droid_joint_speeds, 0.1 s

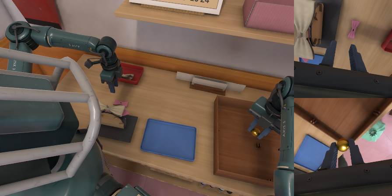R joints 106 54 -88 73 -85 108 -145, 513 -391 233, -1 0 -100, -27 -96 1, 26. L joints 121 44 -110 112 -68 84 -4, 407 174 178, -1 0 -100, 92 40 -1, 29. Torso joints 358. Base. Camera 43 -272 783, 51 37 -77, 60 -80 1

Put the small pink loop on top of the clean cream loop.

[0.00, 0.00, 0.00, 0.00, 0.00, 0.00, 0.00, 1.00, -0.29, -0.08, -0.38, -0.15, -0.34, -0.45, -0.10, 0.74, -0.002, 0.000, 0.000, 0.00]
